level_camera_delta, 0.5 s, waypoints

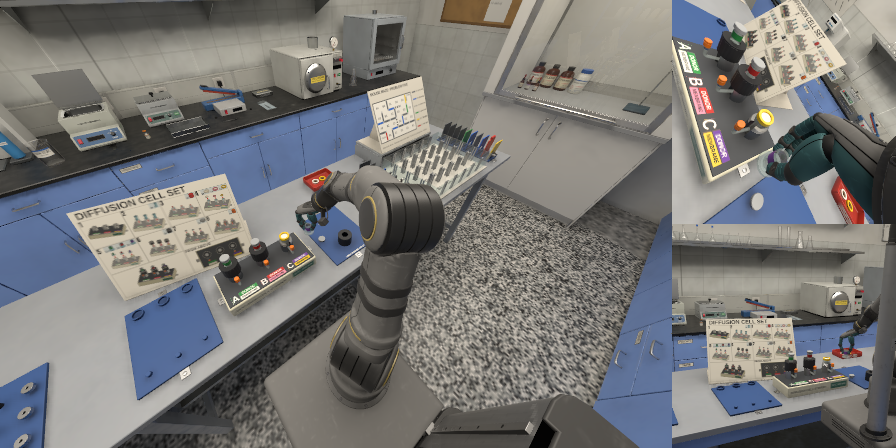R -93 544 498, 1 100 0, -91 1 42, 14, tips 13 24 104, 18 50 106, 3 51 105. Base. Camera 697, 0 73 68, 100 0 0

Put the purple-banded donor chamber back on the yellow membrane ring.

R416496492500465500486t502515495i499489496m500495498 B500500500
